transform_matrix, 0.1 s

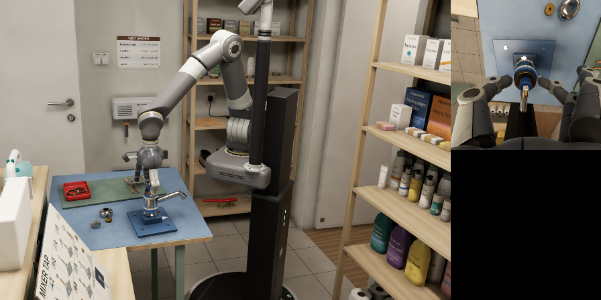R 267 400 146, 3 -2 -100, 72 -69 3, 51, tips 0 -39 171, 30 105 171, 0 35 174, -30 108 170. Base. Camera -563 1661 834, 37 -87 -33, -91 -40 5
matrix: 0.689 0.725 0.027 0.267 0.725 -0.688 -0.022 0.400 0.003 0.035 -0.999 0.146; gripper: 0.051; thumb: 0.000 -0.039 0.171; index: 0.030 0.105 0.171; middle: 0.000 0.035 0.174; ring: -0.030 0.108 0.170
base: 0.000 0.000 0.000

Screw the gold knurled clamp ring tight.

matrix: 0.685 0.728 0.025 0.267 0.729 -0.684 -0.024 0.401 0.000 0.035 -0.999 0.143; gripper: 0.152; thumb: 0.000 -0.090 0.176; index: 0.030 0.124 0.158; middle: 0.000 0.086 0.179; ring: -0.030 0.123 0.159
